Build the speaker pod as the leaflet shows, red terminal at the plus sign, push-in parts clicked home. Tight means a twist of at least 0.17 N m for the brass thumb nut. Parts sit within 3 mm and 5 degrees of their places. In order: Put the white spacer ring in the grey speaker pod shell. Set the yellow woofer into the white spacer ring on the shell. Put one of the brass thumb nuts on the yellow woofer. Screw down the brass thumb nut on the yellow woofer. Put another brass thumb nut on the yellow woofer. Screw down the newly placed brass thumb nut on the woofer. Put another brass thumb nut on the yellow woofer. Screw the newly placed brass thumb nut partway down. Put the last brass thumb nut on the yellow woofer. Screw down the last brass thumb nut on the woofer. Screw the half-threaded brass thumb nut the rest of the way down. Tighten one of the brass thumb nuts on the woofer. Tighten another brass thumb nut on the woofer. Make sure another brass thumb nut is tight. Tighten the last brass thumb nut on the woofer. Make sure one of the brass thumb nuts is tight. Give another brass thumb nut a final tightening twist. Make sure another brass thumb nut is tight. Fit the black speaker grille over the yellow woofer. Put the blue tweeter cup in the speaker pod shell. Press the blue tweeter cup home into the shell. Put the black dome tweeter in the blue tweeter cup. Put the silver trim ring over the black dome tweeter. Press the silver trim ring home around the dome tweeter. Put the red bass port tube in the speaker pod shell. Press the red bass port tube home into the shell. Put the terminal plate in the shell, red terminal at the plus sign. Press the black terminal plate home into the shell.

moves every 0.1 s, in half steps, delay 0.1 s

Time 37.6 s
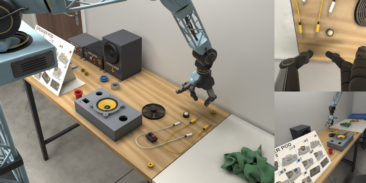C536 R584727549510599511428499570039t500466676i530620661m500528678r470625656e511573504

R579550503504500496500t500507498i500501499m500487496r500496504
R559550503t500502500i500505496m500501500r500499500
R532542503
R513526502i500505496r500502498
R504512502i500504496
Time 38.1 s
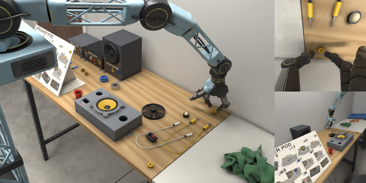C536 R599738550511599513428499569034t500469675i530622660m500527677r470623658e511595504

Ri500502498
hold
hold
R497508510500498500500
R496518516
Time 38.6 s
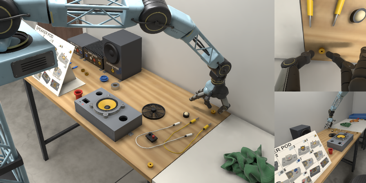C536 R599739550511598513428499569036t500469675i530624657m500529678r470625657e511596504

R496530516500498500500
R501530507t500501500m500499500
R499520502t500504500m500496500
R500508500t500508500m500492500
R497504501t500510501m500490501
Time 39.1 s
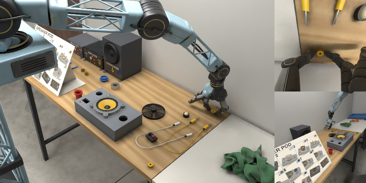C536 R599744552511598513427499569030t500472675i530624657m500525678r470625657e510602505

Rt500502499i500499501m500497499r500499501
Rt500507498i500495505m500490497r500494505
Rt500511496i500493506m500484494r500493506
Rt500513496i500493506m500484494r500492506
Ri500491507m500486495r500492506
